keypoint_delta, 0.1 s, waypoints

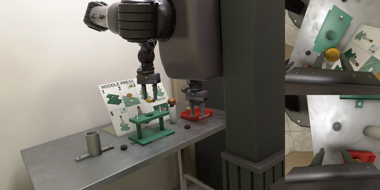R 252 351 1101, 0 100 0, -66 0 75, 51. L 14 234 1074, -1 100 0, -87 0 50, 46. Base. Camera 421, -2 20 98, 99 11 0

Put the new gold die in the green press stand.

R501498497501500500501499500 L502498496513500492485500508 B471498541
